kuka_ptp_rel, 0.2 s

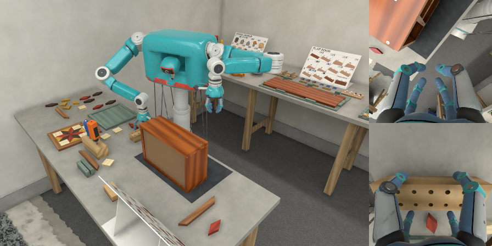R joints 53 32 -95 110 50 -72 158, 264 -118 43, -1 -1 -100, 49 -87 0, 112, tips 0 -63 123, 63 0 123, 0 63 123, -62 0 123. L joints 38 91 -29 127 -83 93 -66, 332 391 355, 0 1 -100, -41 -91 -1, 30, tips 0 22 123, 22 0 123, 0 -22 123, -22 0 123. Torso joints 626. Base. Camera 1365 845 967, -73 -44 -52, -51 86 -2

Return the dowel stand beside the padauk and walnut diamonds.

R: PTP_REL {A1 -1.05, A2 -0.62, A3 -0.58, A4 -2.10, A5 -0.95, A6 1.29, A7 -0.75}
L: PTP_REL {A1 -0.03, A2 0.01, A3 -0.01, A4 0.10, A5 -0.04, A6 -0.04, A7 0.09}
